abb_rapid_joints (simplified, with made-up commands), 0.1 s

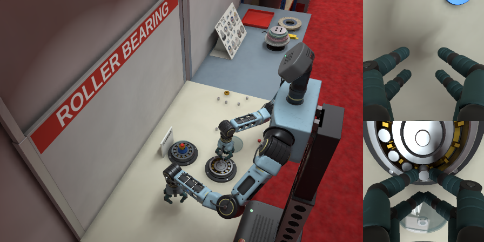R joints 10 11 -50 101 15 -99 52, 334 -30 55, 0 0 -100, 100 -1 0, 9, tips 18 -12 130, 19 13 130, -19 5 127, -19 -5 127. L joints 24 43 -32 86 48 -87 49, 470 332 83, 0 0 -100, -87 -49 0, 37, tips 18 27 131, 19 -27 131, -19 -26 131, -19 26 131. Torso joints 882. Base. Camera 49 1047 1499, 31 -62 -72, -92 -40 -5
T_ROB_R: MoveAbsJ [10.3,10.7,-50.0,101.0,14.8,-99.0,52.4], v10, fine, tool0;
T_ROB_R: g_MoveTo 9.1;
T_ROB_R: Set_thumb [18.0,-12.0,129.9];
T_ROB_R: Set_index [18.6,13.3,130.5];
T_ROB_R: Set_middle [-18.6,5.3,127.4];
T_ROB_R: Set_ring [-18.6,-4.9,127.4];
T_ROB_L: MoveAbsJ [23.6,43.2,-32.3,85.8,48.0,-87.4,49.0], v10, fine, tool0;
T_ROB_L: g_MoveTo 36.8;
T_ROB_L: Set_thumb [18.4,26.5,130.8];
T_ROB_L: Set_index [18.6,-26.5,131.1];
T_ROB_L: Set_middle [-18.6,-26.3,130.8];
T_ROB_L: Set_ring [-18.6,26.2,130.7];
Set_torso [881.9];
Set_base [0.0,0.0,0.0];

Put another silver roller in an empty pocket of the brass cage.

T_ROB_R: MoveAbsJ [10.2,10.7,-50.0,100.6,14.7,-98.5,52.3], v20, fine, tool0;
T_ROB_R: g_MoveTo 0.0;
T_ROB_R: Set_thumb [18.1,7.0,120.8];
T_ROB_R: Set_index [19.6,-18.6,110.6];
T_ROB_R: Set_middle [-18.6,-16.6,113.4];
T_ROB_R: Set_ring [-18.6,17.0,113.5];
T_ROB_L: MoveAbsJ [23.6,43.2,-32.3,85.8,48.0,-87.4,48.9], v10, fine, tool0;
T_ROB_L: g_MoveTo 37.1;
T_ROB_L: Set_index [18.6,-27.0,131.0];
T_ROB_L: Set_middle [-18.6,-25.8,131.0];
T_ROB_L: Set_ring [-18.6,25.9,130.7];
Set_base [-0.1,-0.1,0.0];
